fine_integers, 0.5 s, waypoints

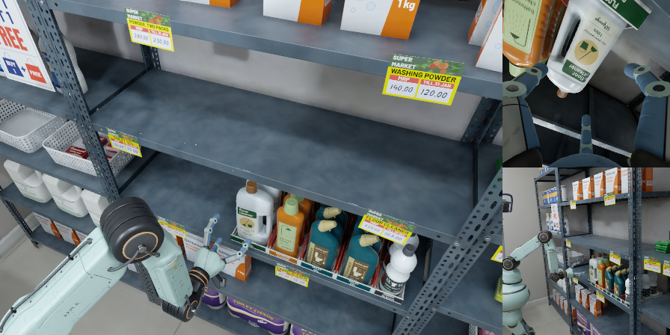R 545 -208 146, 100 -5 1, 5 100 0, 124, tips 0 -70 147, 60 35 146, -61 35 147. Base. Camera -35 -556 1071, 66 30 -69, 42 -91 0
54531,-20840,14566,357,15589,-353,12376,0,-7000,14689,6027,3491,14643,-6061,3500,14706,0,0,0

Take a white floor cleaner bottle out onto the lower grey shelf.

65068,-21357,14476,294,15608,-299,12368,0,-6928,14663,6071,3461,14703,-6094,3512,14699,27,-2,0
